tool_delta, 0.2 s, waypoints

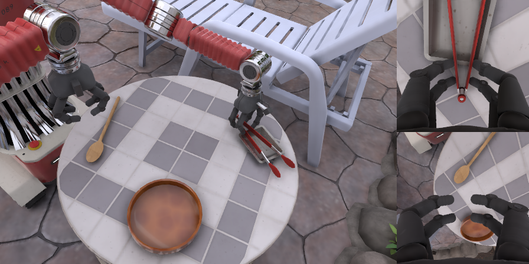R -248 521 460, 0 100 -1, 83 0 56, 25, tips 18 -21 131, 18 20 131, -18 20 131, -18 -20 131. L 221 696 599, 7 99 -11, -81 0 -58, 28, tips 18 22 146, 18 -22 146, -18 -19 145, -18 19 145. Camera 1092, 7 78 63, 100 -8 0

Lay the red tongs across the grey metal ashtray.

R527517532499501518501t500500500i500500500m500500500r500500500 L500499499500500500512t500507500i500493500m500489501r500510501
